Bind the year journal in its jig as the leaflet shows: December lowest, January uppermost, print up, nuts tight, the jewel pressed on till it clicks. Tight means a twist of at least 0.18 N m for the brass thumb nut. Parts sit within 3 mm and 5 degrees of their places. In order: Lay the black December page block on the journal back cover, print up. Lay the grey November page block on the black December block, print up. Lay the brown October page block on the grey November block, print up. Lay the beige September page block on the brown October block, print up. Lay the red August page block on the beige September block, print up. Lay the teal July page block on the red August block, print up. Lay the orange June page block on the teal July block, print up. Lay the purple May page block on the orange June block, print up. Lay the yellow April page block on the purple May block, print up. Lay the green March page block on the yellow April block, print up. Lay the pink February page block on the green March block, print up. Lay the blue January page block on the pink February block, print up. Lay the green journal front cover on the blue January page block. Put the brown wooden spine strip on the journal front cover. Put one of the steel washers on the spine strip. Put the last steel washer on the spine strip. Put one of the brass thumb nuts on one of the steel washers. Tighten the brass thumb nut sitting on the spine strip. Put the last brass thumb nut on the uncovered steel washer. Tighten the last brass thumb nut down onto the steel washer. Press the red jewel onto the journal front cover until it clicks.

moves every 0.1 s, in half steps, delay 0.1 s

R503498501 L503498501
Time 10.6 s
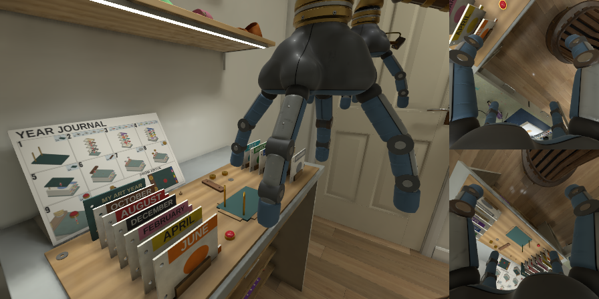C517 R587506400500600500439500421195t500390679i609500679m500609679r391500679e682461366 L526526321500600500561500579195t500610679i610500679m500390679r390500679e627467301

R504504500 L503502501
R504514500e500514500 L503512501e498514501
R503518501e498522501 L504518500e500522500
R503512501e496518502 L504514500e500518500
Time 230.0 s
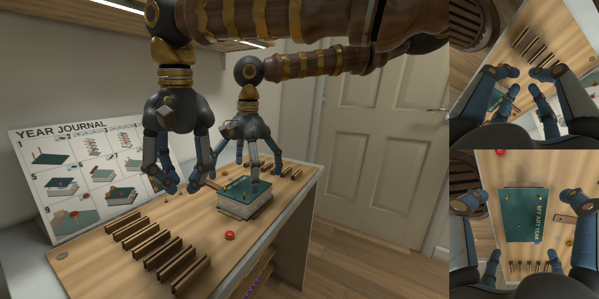C517 R515558398499600499488501599179t500400679i599500679m501599679r400500679e617466389 L477542348500600500437500422033t500527679i526500679m500473679r474500679e563470287

R502486499 L492514447500436500500
L491516446500434500500
L491516448500436500500
L492514455498442501500
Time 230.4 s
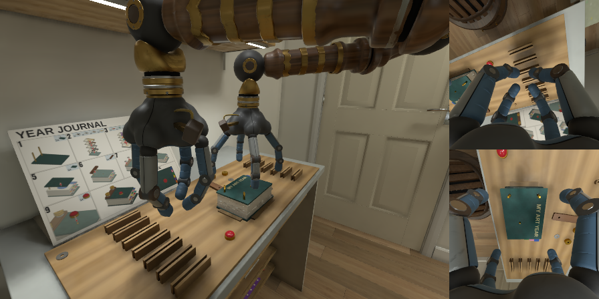C517 R515556398500600499488501599179t500400679i599500679m501599679r400500679e618466388 L475546336500600500481500402033t500527679i526500679m500474679r474500679e564470283

L495510464498456501500
L498504476501472502500
L501500488501486502500
hold
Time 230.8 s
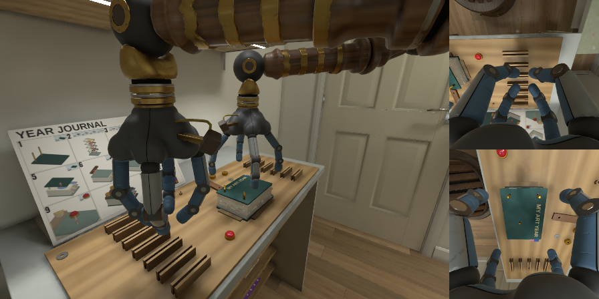C517 R515556398500600499488501599179t500400679i599500679m501599679r400500679e617466388 L473548329500600500511500401033t500527679i526500679m500474679r474500679e566471280

hold
hold
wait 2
L505498502
hold
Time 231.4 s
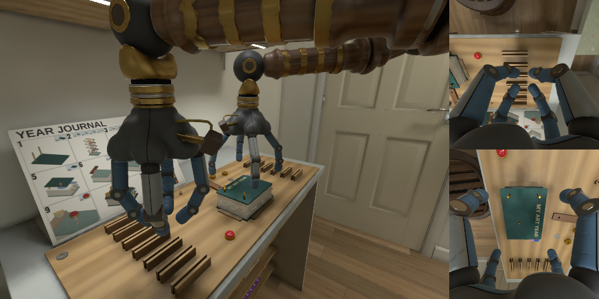C517 R515556398500600499488501599179t500400679i599500679m501599679r400500679e617466388 L473548329500600500511500401033t500527679i526500679m500474679r474500679e566471280

hold
hold
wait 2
Re498508508 Le495510503
R503496501e499516507 L503496501e495518503
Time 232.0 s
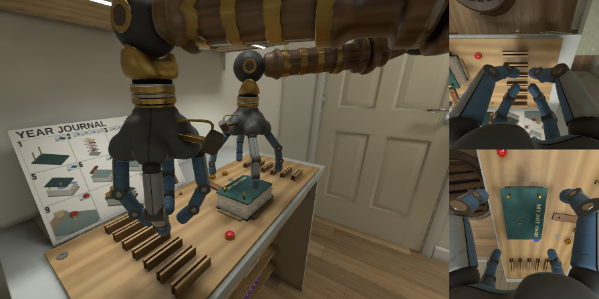C517 R515556398500600499488501599179t500400679i599500679m501599679r400500679e617466388 L474548329500600500511500401033t500527679i526500679m500474679r474500679e566471280

Re499522503 Le496522505
Re499522503 Le496524505
Re497528504 Le496528505
Re496532502 Le497532506
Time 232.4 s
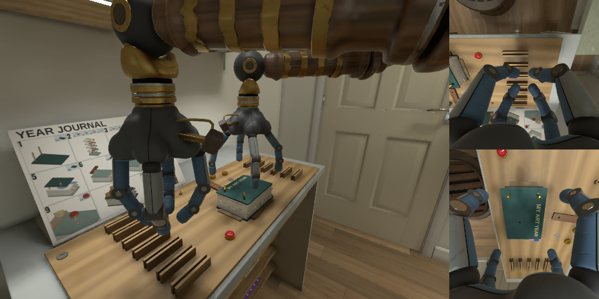C517 R515556398499600499488501599179t500400679i599500679m501599679r400500679e618471389 L474548329500600500511500401033t500527679i526500679m500474679r474500679e566475280

Re496534502 Le495536507
Re497536504 Le495538507
Re497538504 Le493540508
Re495540503 Le493540508
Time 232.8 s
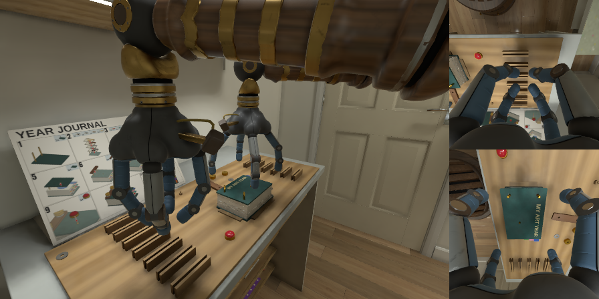C517 R515556398499600499488501599179t500400679i599500679m501599679r400500679e619478389 L474548329499600500511500401033t500527679i526500679m500474679r474500679e566483280

Re493540504 Le492540511
R502498499e494538506 Le493540513
Re494538506 Le491540514
Re491538505 Le490540512
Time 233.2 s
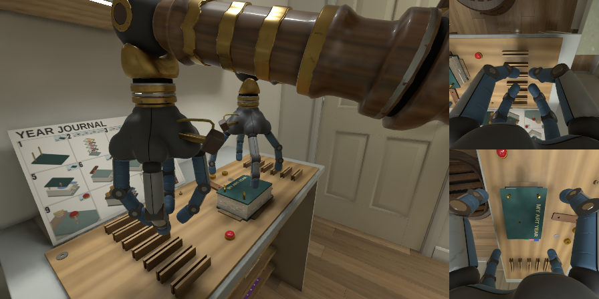C517 R515555398499600499488501599179t500400679i599500679m501599679r400500679e619487389 L474548329499600500511500401033t500527679i526500679m500474679r474500679e566492281

Re491538505 Le489540513
Re490538507 Le490540515
Re490538507 Le491540516
R503500501e489538508 L502500499e489540517
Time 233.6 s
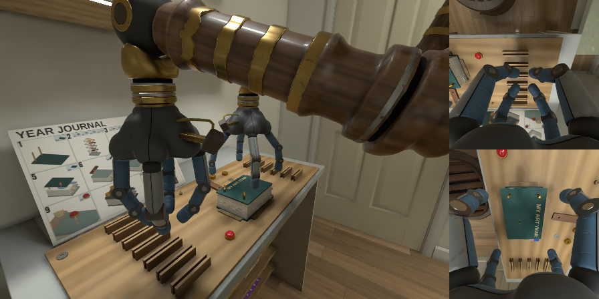C517 R515555398499600499488501599179t500400679i599500679m501599679r400500679e619496389 L474548330499600500511500401033t500527679i526500679m500474679r474500679e564500282

Re490532507 Le488534516
Re490524507 Le490528515
Re489518506 Le491522514
Re491516505 Le492518511
